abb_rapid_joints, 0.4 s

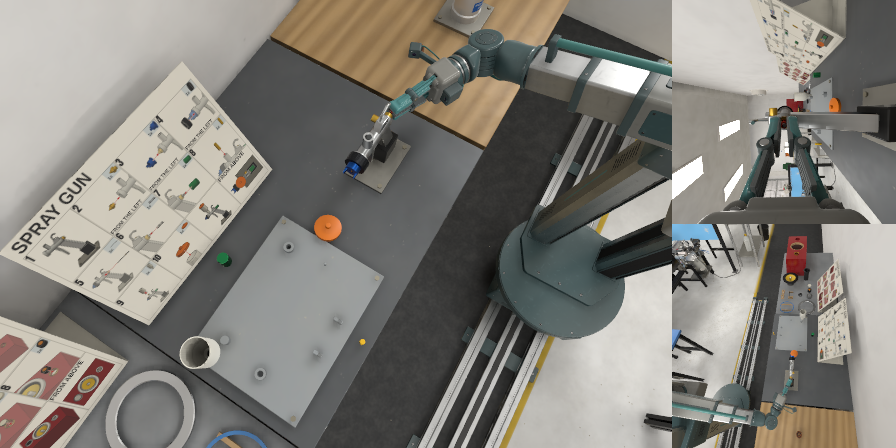R joints 97 73 73 73 95 -74 163, 188 -669 164, 91 -41 0, 0 0 -100, 8. Torso joints 655. Base. Camera 653 -533 856, -27 -16 -95, -51 86 0
MoveAbsJ [96.9,73.2,72.5,72.9,95.2,-73.5,162.6], vmax, fine, tool0;
g_MoveTo 7.6;
Set_torso [655.0];
Set_base [0.0,0.0,0.0];

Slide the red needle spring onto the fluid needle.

MoveAbsJ [96.7,73.2,72.5,72.9,95.2,-73.3,162.5], vmax, fine, tool0;
g_MoveTo 18.7;
Set_base [0.2,0.0,0.0];
